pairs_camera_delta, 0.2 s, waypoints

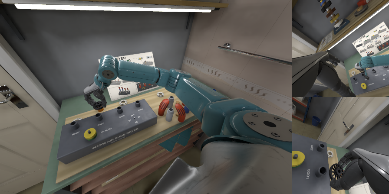R -239 35 487, -1 76 65, -97 -17 19, 51, tips 15 13 124, 21 79 125, 4 79 126. L -157 -175 124, 0 77 64, 67 48 -57, 96, tips 15 12 123, 21 -106 124, 4 -106 125. Base. Camera 494, 0 -77 -64

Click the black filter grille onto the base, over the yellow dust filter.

R: position x=-2 y=+28 z=-48 rotation rx=-0.6 ry=-2.9 rz=-2.7 grip=-15 thumb thumb_x=+0 thumb_y=+6 thumb_z=+0 index index_x=+0 index_y=-4 index_z=+0 middle middle_x=+0 middle_y=-3 middle_z=+0
